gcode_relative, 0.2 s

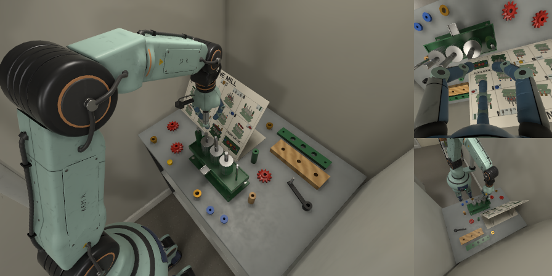R 469 151 1092, -2 2 -100, 71 71 0, 39, tips 0 -27 146, 24 14 147, -23 14 147. Base. Camera 193 -245 1659, 32 48 -82, 77 -63 -7

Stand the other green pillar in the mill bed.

G91 G1 X28.0 Y-32.1 Z-14.3 A-0.2 B-0.4 C4.4 S39.0
